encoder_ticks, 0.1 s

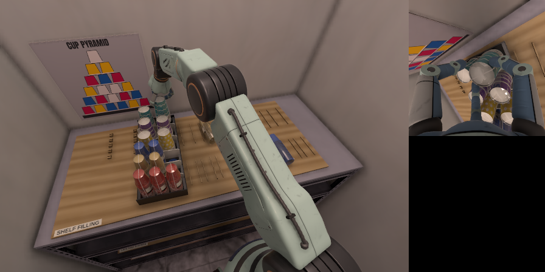R joints -3 52 50 9 48 161, 765 75 210, 41 15 -90, -86 -27 -43, 53, tips 0 -31 145, 32 15 146, -33 16 146. Torso joints 307. Base. Camera 40 177 737, 59 -28 -75, -43 -90 0
2010,2639,2620,2151,2592,3881,53,0,-31,145,32,15,146,-33,16,146,307,0,0,2048

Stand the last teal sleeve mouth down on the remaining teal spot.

2008,2655,2631,2154,2565,3877,38,0,-31,145,25,15,144,-26,15,144,307,0,0,2048
